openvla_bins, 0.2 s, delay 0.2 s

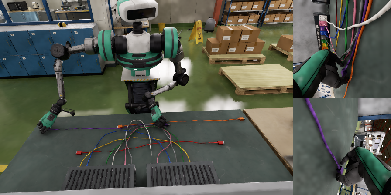R -685 216 1073, -68 60 42, 2 59 -81, 16, tips 14 24 124, 15 68 125, 7 43 74, -10 40 66, -21 39 59. L 120 181 1074, 73 59 33, 12 -59 80, 17, tips 14 -25 125, 15 -69 125, 7 -44 74, -10 -40 66, -21 -39 59. Base. Camera 795, -3 -81 -59

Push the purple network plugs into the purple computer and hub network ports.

128 127 128 129 127 127 35 128 131 128 128 124 128 128 128 128 128 128 128 128 128 128 128 128 127 128 133 133 34 128 124 128 128 130 129 128 128 128 128 128 128 128 128 128 128 128 128
